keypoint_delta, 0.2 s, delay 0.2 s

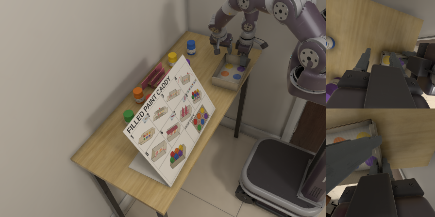R 310 943 1094, 1 100 0, 46 0 89, 15. L 214 895 1140, 23 92 33, 88 -5 -47, 57. Base. Camera 969, -8 75 65, 99 10 0

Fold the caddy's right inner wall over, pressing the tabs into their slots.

R501501504506500510497500492 L500500500 B500500500
